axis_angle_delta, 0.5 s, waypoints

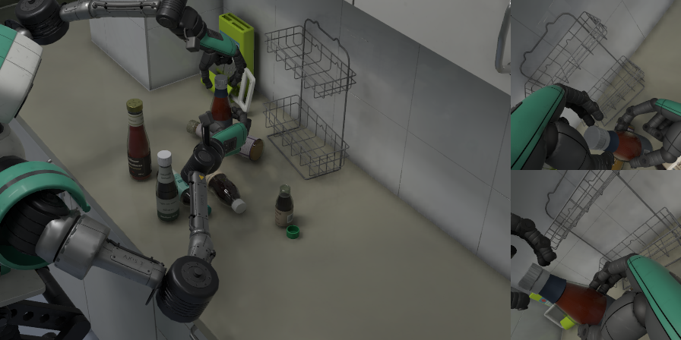R 599 5 187, 33 94 -7, 94 -34 -11, 44, tips 14 17 124, 22 75 125, 6 77 125, -11 43 56, -22 42 51. L 599 7 275, 3 8 -100, -95 30 0, 41, tips 15 -18 124, 24 -75 125, 6 -75 125, -10 -40 66, -21 -39 59. Camera -303 -1362 1287, 47 64 -61, 81 -58 1

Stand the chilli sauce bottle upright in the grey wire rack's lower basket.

right position: 0.0 0.0 0.1; gripper: 2.9; thumb: 0.5 4.6 -1.7; index: -0.2 -2.4 -0.6; middle: 0.1 -2.1 -0.7; ring: 0.0 0.0 0.0; little: 0.0 0.0 0.0
left position: 0.4 0.9 -0.1; rotation: -0.94 0.32 -0.05 5.0; gripper: 2.8; thumb: 0.0 -0.3 0.0; index: 0.0 0.1 0.0; middle: 0.0 0.2 0.0; ring: 0.0 0.0 0.1; little: 0.0 0.1 0.0
